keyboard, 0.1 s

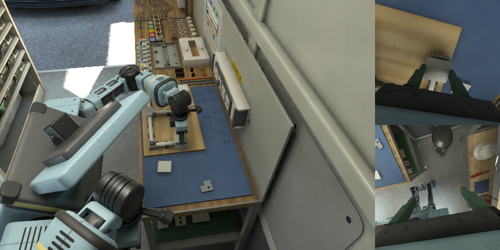R -123 670 267, 0 100 0, 14 0 -99, 110. L -25 926 824, 0 100 0, 15 0 -99, 57. Base. Camera 1009, 0 72 69, 100 -1 0

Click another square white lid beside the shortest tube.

L> f4 x10
